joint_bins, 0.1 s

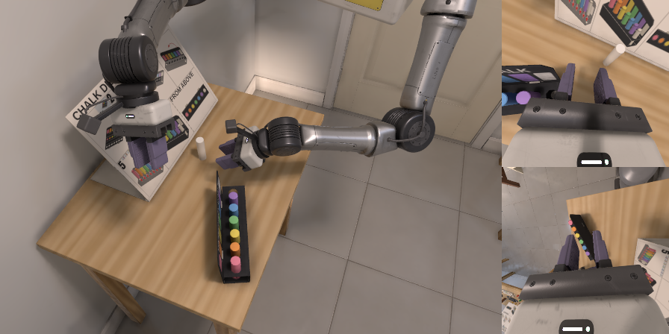R joints 90 7 -81 37 92 -65 -164, 778 -52 331, 38 37 -85, 27 -92 -28, 26. L joints 35 13 -47 89 -127 50 -22, 566 -55 113, 36 -75 -56, -90 -44 0, 34. Torso joints 350. Base. Camera 1025 330 867, -50 -33 -80, -55 83 0

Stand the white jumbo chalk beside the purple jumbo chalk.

128 128 128 128 128 128 128 70 129 120 124 125 124 128 130 91 128 128 128 128
